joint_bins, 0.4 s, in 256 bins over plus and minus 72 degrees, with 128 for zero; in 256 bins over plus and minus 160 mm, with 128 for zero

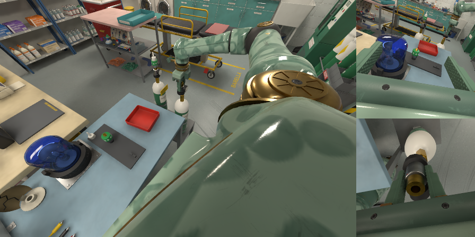R joints 88 77 -102 92 113 -86 -149, 418 -492 115, 0 1 -100, 17 -99 -1, 33. L joints -2 50 5 108 149 -67 124, 426 266 238, 41 -91 -7, -91 -42 4, 110. Torso joints 406. Base. Camera 90 -57 573, 36 -45 -82, -78 -63 0

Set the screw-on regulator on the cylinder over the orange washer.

125 127 128 123 127 132 123 42 128 128 128 128 128 128 128 255 128 128 128 128
